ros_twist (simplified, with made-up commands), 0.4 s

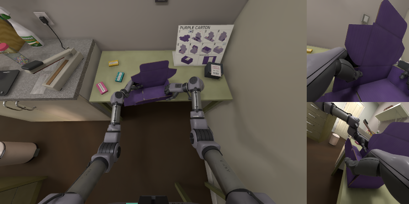R 588 -115 814, 1 33 -94, 21 92 32, 0, tips 67 59 104, 21 56 125, 5 59 124, -12 61 123, -37 88 109. L 664 92 838, 27 -82 -51, -94 -10 -34, 0, tips 16 -42 124, 21 -57 124, 5 -51 124, -11 -47 120, -29 -52 109. Base. Head 0 66. Camera 220 0 1511, 41 0 -91, 0 -100 0

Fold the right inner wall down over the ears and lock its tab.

right_twist: {linear: {x: 0.000, y: 0.000, z: 0.000}, angular: {x: 0.00, y: 0.00, z: 0.00}}
right_gripper: {position: 0.000}
right_thumb: {thumb_x: 0.000, thumb_y: 0.000, thumb_z: 0.000}
right_index: {index_x: -0.001, index_y: -0.024, index_z: -0.015}
right_middle: {middle_x: 0.000, middle_y: -0.038, middle_z: -0.027}
right_ring: {ring_x: 0.000, ring_y: -0.013, ring_z: -0.007}
right_little: {little_x: 0.011, little_y: -0.055, little_z: 0.005}
left_twist: {linear: {x: 0.000, y: 0.000, z: 0.000}, angular: {x: 0.00, y: 0.00, z: 0.00}}
left_gripper: {position: 0.000}
left_thumb: {thumb_x: 0.000, thumb_y: 0.000, thumb_z: 0.000}
left_index: {index_x: 0.000, index_y: 0.000, index_z: 0.000}
left_middle: {middle_x: 0.000, middle_y: 0.000, middle_z: 0.000}
left_ring: {ring_x: 0.000, ring_y: -0.001, ring_z: 0.003}
left_little: {little_x: 0.000, little_y: 0.000, little_z: 0.000}
cmd_vel: {linear: {x: 0.000, y: 0.000}, angular: {z: 0.000}}
head: {pan: 0.00, tilt: 0.00}
